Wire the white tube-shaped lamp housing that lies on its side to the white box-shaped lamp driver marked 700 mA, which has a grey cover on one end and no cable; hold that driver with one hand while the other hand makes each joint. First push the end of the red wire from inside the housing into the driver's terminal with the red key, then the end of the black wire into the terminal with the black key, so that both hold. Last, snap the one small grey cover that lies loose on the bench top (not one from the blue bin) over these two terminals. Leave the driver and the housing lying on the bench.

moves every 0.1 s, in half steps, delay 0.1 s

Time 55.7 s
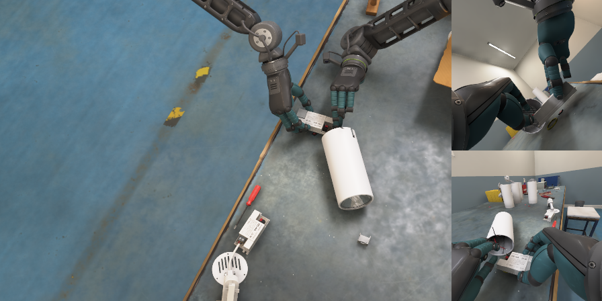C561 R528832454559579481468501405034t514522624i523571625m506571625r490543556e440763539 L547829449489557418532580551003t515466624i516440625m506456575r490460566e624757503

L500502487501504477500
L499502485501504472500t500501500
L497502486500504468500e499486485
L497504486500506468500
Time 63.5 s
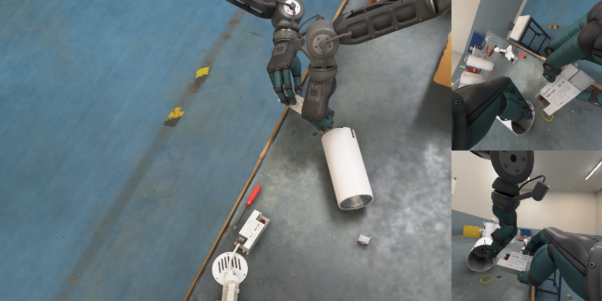C561 R522825464521563425455438435034t514522624i523571625m506571625r490543556e448777554 L540826447544590497552478582000t514458625i517449625m506455565r490458557e616745486

hold
hold
hold
hold
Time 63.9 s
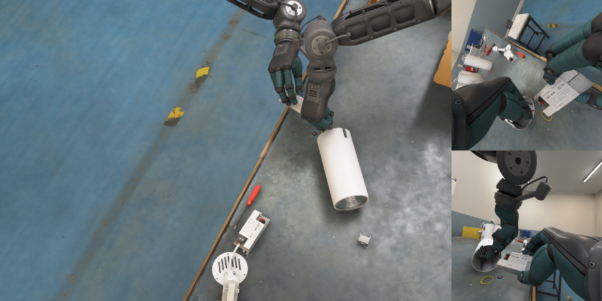C561 R522825464521563425455438436034t514522624i523571625m506571625r490543556e448777554 L540826447544590497552477582000t514458625i517449625m506455565r490458558e616745486

L500500500502500499500
hold
L499500498500500500500
Ri499483496m500485495
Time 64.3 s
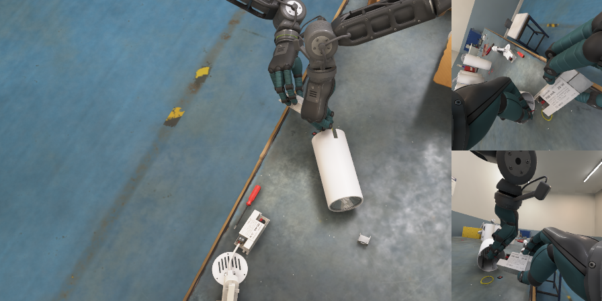C561 R522825464521563425455438435034t514522624i523571625m506571625r490543556e448777554 L540826447544590498552477582000t514458625i517449625m506455565r490458558e616745486

hold
hold
Lt502488496i502511496r500500499
Rt503530491i498484496m500486495 Lt502486495i502513495m500500499r500499498
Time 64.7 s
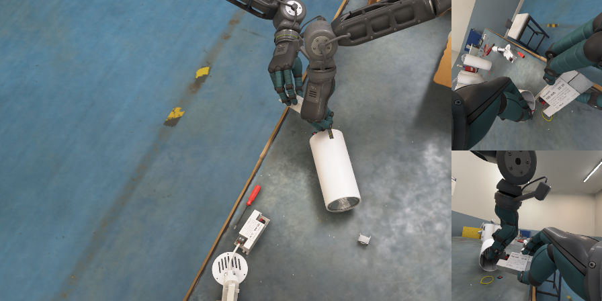C561 R522825464521563425455438435034t514522624i524571625m506571625r490543556e447777554 L540826447544590497552477582000t514458625i517449625m506455565r490458558e615745486

Rt503528491e499492490
Re497486480 Lm500500498
Re497480473 Lt502489497i502510497
R502502499t503527492i498485496m499487495e502482476 Lt501490497i501508497m501500500
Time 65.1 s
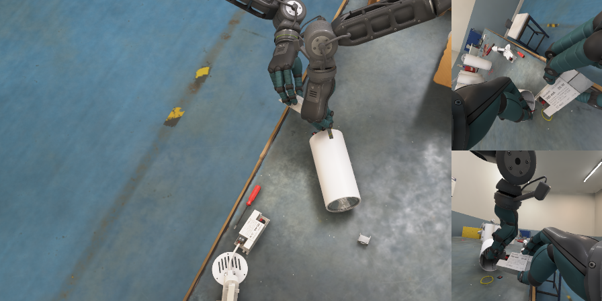C561 R522825464521563425455438436034t514522624i523571625m507571625r490543556e447775551 L540826447544590497552477582000t514458625i517450625m506455563r490457556e615745486

R506506504496508495500e521498493 Lm500500501r500500501
R511512507492514490500i499486496 Li501508497m500500502
R516516509490518489500 Lr500501501
R516516509490520489500t504528491i499485496 Lt501488497i501509497
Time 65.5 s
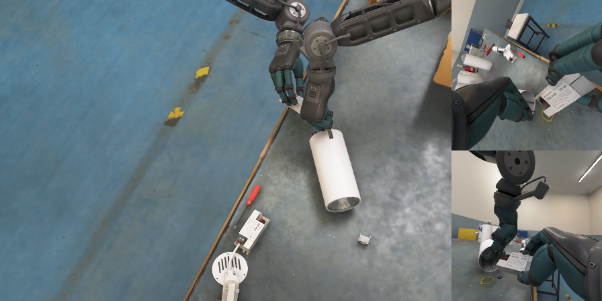C561 R522826465519560423450438439034t514522624i523571625m507571625r490543556e451775550 L540826446544590497552477582000t514459626i517450625m507455564r490457557e615745486

R515514508489520487500e563510511 Lt502486496i502511496
R515514508490518489500 Lt501485495i502512495m500500499r500499499
R513508500493510492500t504530491 Lt502484495i503514495
R509504497499504496500 Lt502484495
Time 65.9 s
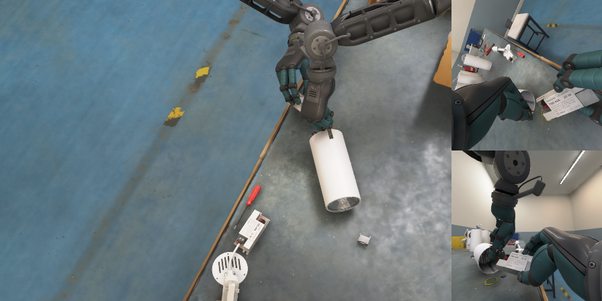C561 R526829466513552416437438452034t515522624i524571625m507571625r490543556e465777553 L540826447544590497552477582000t514458626i517450625m507455564r490457557e615745486

R504498492 Lt501489497i501510496
R504498492
Lm500500501r500501501
R504500499
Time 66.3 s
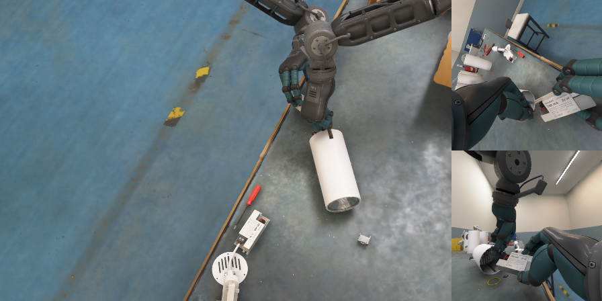C561 R527829465512552416436439453034t515522624i524571625m507571625r490543556e466777553 L540826447544590497552477582000t515457626i519449626m507455564r490457556e615745486

hold
R500500500 Lm500500501
hold
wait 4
Re501494491
